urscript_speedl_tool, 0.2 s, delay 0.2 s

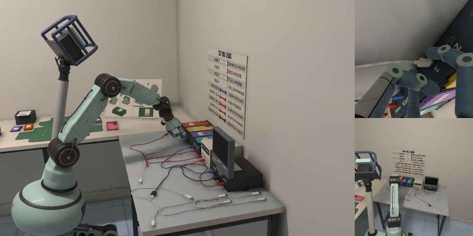R 6 684 1759, 43 90 11, 87 -44 21, 41, tips 0 28 102, 27 15 143, -23 12 145. Base. Camera 710, -1 30 95, 100 2 0

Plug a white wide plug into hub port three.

speedl(in_tool([0.000, -0.003, 0.000, 0.03, 0.01, -0.02]), a=5)
rq_move(192)
set_thumb([0.000, 0.000, 0.000])
set_index([-0.002, 0.002, 0.007])
set_middle([0.000, 0.000, 0.000])
set_base([0.000, 0.000, 0.00])
